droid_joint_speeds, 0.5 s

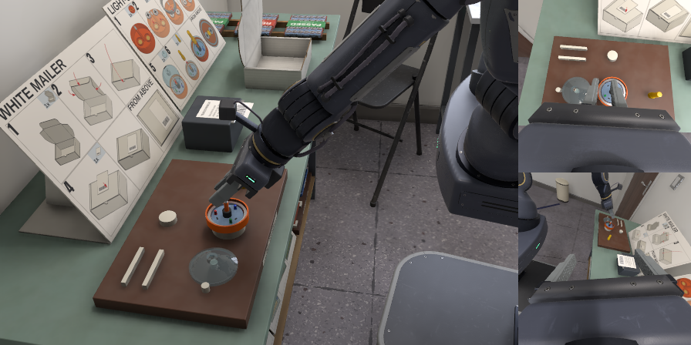R joints 6 18 3 98 45 74 43, 446 -89 317, 0 90 -43, 89 20 40, 110. L joints 40 18 8 113 29 2 119, 486 443 124, 64 11 -76, 17 -99 0, 22. Torso joints 496. Base. Camera 149 1024 670, 33 -72 -61, -92 -38 -5

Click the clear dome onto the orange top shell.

[0.00, 0.00, 0.00, 0.00, 0.00, 0.00, 0.00, 0.00, 0.38, 0.21, 0.17, -0.18, 0.05, -0.09, -0.06, 0.80, 0.000, 0.000, 0.000, 0.000]
